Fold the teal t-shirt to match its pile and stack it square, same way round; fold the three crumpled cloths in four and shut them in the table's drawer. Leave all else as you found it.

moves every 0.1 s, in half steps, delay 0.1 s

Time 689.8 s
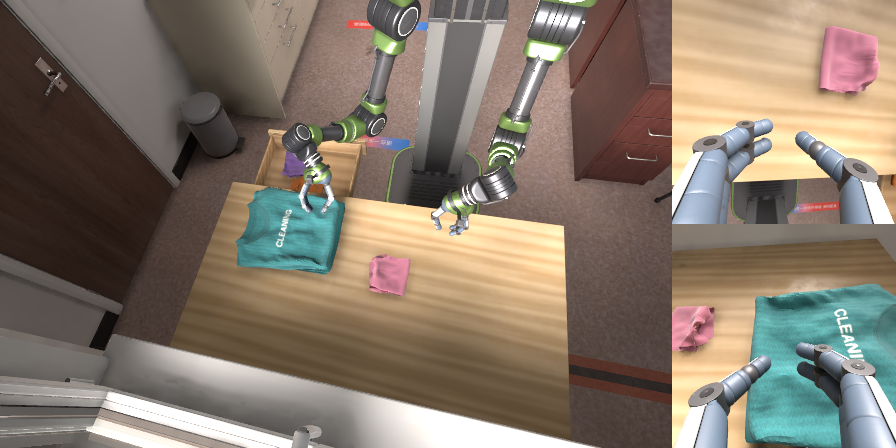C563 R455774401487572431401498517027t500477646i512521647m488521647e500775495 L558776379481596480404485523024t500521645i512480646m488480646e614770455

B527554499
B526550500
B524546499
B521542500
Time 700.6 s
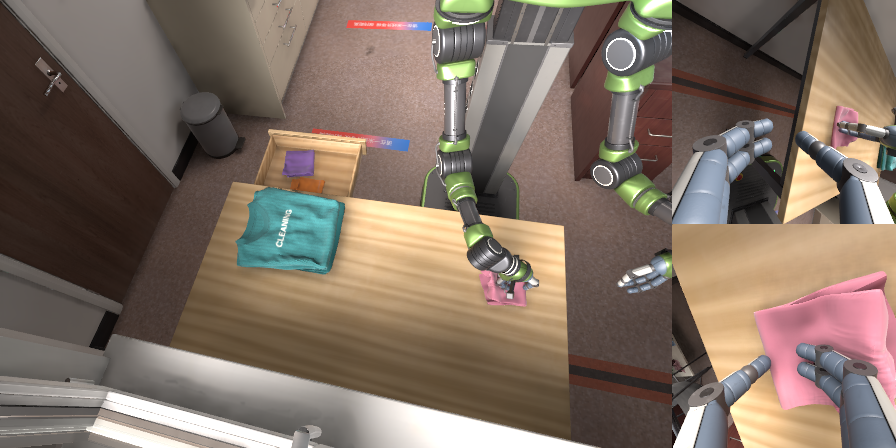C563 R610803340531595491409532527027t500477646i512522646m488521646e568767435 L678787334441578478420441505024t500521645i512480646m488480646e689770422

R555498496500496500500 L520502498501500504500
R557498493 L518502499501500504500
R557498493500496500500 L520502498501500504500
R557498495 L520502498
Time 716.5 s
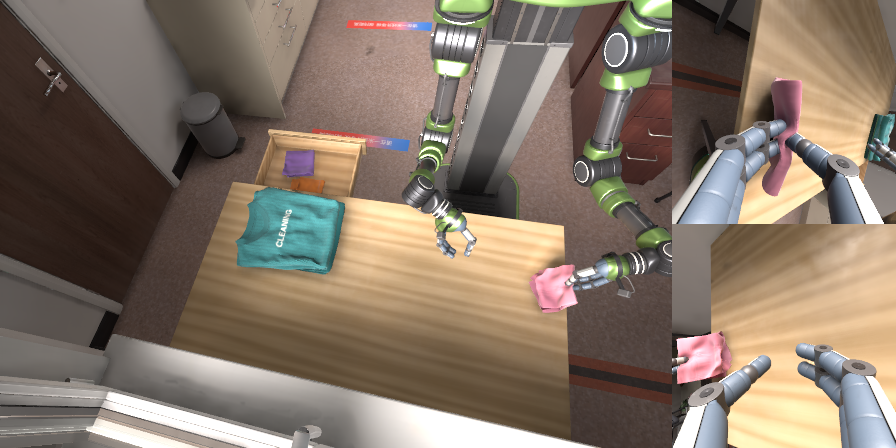C563 R564782362528579446415546524027t500477646i512521646m488522647e559779472 L642788337439579490420440507000t500508646i512494648m488495647e677773425

R501506496500498492500 L464460505497506470500
R501506496499498490500 L462462505495504470500
R501506496499498490500 L457462504495502468500
R501506496499496490500 L454462506493502469500
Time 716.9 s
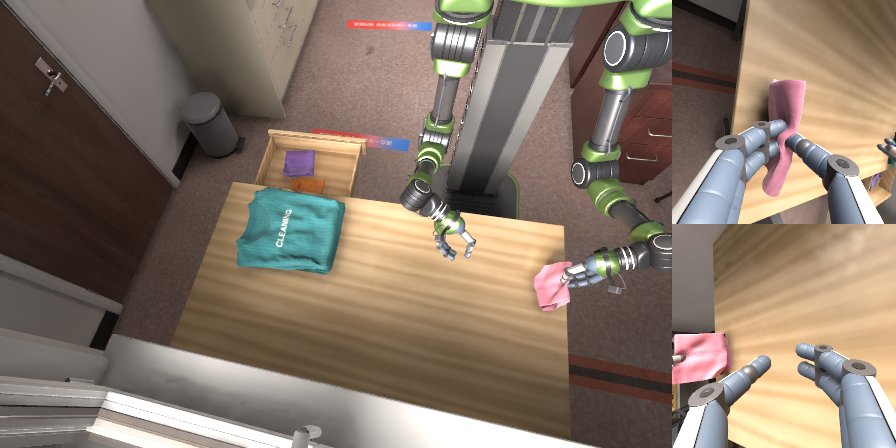C563 R564783361533578447417550523027t500477646i512521646m488522647e559779471 L636782337454588490411455511000t500508646i512494648m488495647e673772422

R501506496499496490500 L452462506493500469500
R503506497499496490500 L452464508493500471500
R503508497499498490500 L452464508493500471500
R503506497500498492500 L452464508493500471500
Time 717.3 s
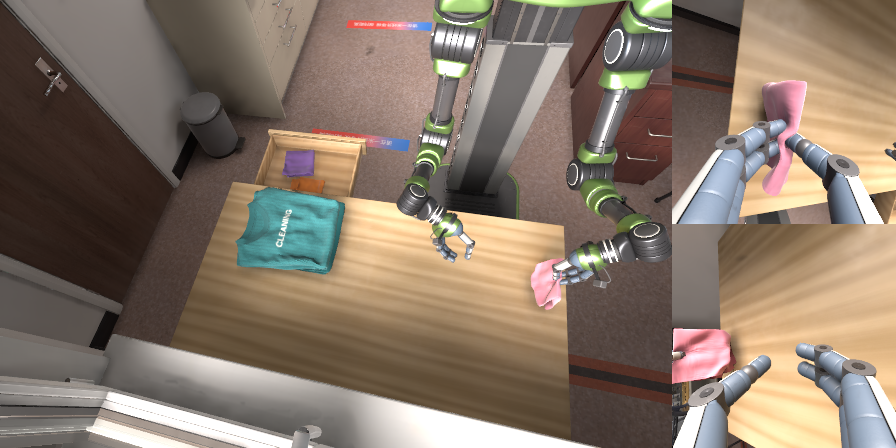C563 R564784360538576447419555521027t500477646i512521646m488522647e558778470 L629776338471595487405472513000t500507646i512494648m488495647e668770419

R503506495500498492500 L452464508493500471500
R503506495499496490500 L452464506493500471500
R503508495499496490500 L452464506493500471500
R503506497499498490500 L456468507494500475500
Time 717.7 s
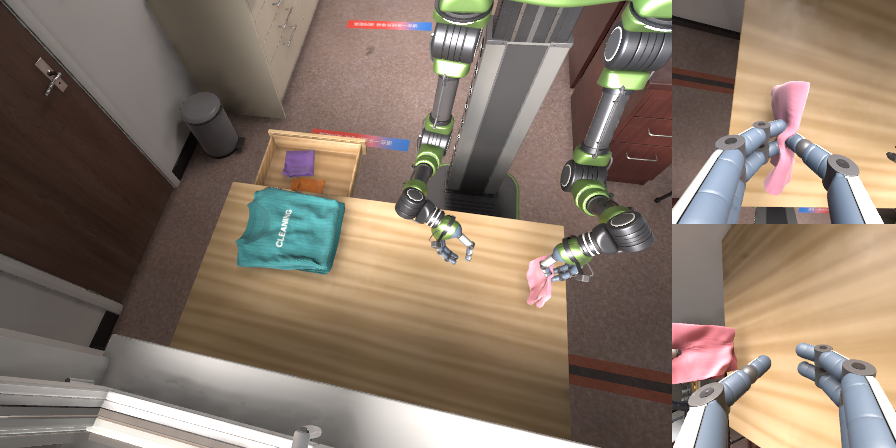C563 R565785359543574448422560520027t500477646i512521646m488522647e558778469 L621770339487598483402490514000t500507646i512494648m488494647e662768415

R503504497500498494500 L462474507496500478500
L475482506497500484500
R502500499499498498500
L497494503
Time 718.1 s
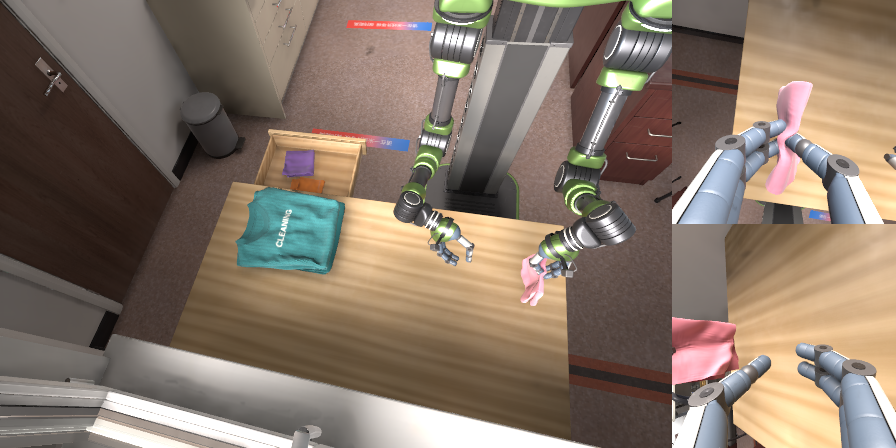C563 R565786358547572448424563519027t500477646i512521646m488522647e557778468 L615766339499598481401502514000t500507646i512494648m488494647e655765412

R501500502
hold
hold
hold
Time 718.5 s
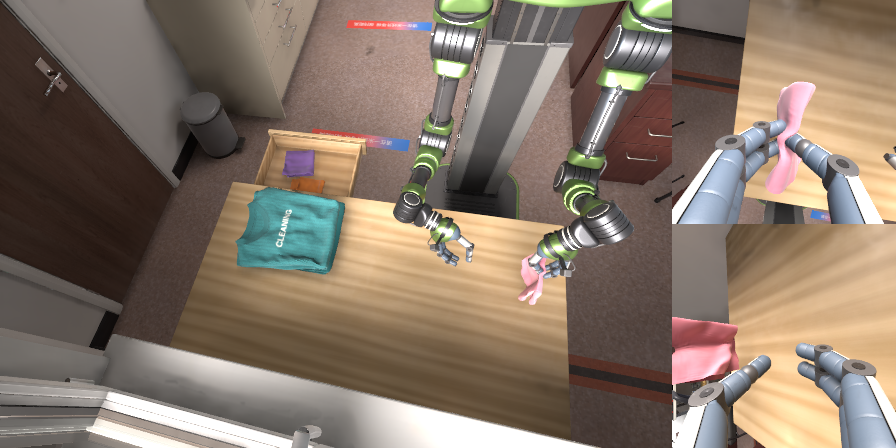C563 R565786358547572448424563518027t500477646i512521646m488522647e557778468 L615766340500598481401503514000t500507646i512494648m488494647e654765411

hold
R502498501 L502500501
L502502499
hold
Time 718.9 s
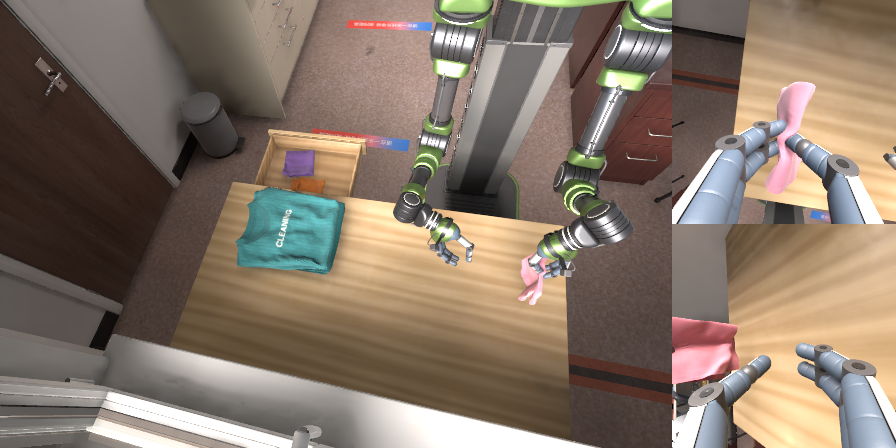C563 R565786358547572448424563518027t500477646i512521646m488522647e557778468 L615766340500598481401503514000t500507646i512494648m488494647e655765411

L502500501
hold
hold
L501498502
hold
